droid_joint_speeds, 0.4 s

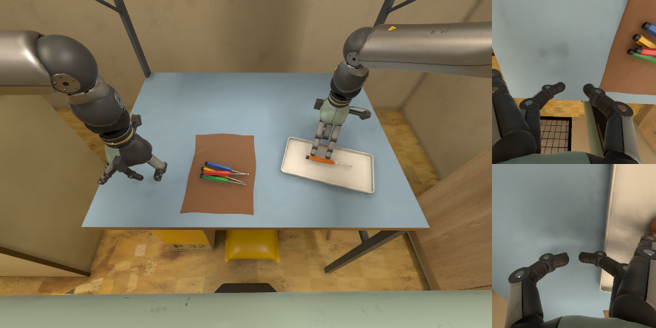R joints 106 33 -125 83 -62 7 -22, 642 -268 31, 16 -5 -99, -94 29 -17, 13, tips 0 -16 128, 23 100 132, 0 14 130, -23 103 129. L joints 120 50 -123 126 -71 10 -109, 430 249 91, 0 0 -100, -2 -100 0, 28, tips 0 24 145, 23 -103 129, 0 -22 147, -23 -103 129. Torso joints 681. Base. Camera 127 -1 577, 57 -1 -82, -1 -100 0

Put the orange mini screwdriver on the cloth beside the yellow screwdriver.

[0.07, 0.11, 0.03, 0.16, -0.10, 0.05, 0.03, 0.89, 0.000, 0.000, 0.000, 0.000, 0.006, -0.006, 0.000, 0.000, 0.000, 0.000, 0.000, 0.000, 0.00, 0.00, 0.00, 0.00, 0.00, 0.00, 0.00, 0.77, 0.000, 0.000, 0.000, 0.000, 0.000, 0.000, 0.000, 0.000, 0.000, 0.000, 0.000, 0.000, 0.000, 0.000, 0.000, 0.000]
